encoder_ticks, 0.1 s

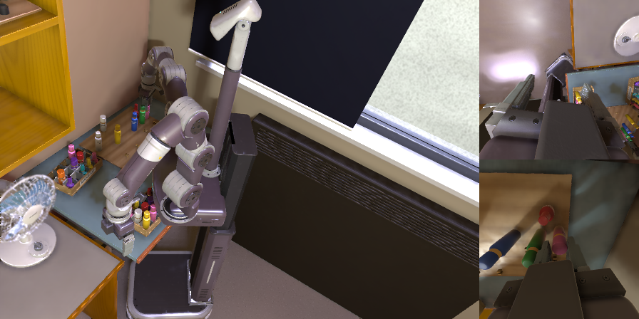R joints 75 60 22 59 0 38 -52, 190 -668 91, 0 -1 -100, -38 -92 1, 35. L joints 37 -9 16 131 0 42 -2, 251 331 355, 1 1 -100, 59 -81 0, 94. Torso joints 839. Base. Camera 191 1021 1426, -24 -69 -69, -97 12 21
2899,2734,2303,2721,2044,2478,1456,35,2472,1941,2228,3536,2053,2526,2029,94,839,0,0,2048

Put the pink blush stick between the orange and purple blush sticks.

2899,2734,2302,2720,2044,2479,1456,21,2472,1941,2228,3536,2053,2526,2029,94,839,0,0,2048
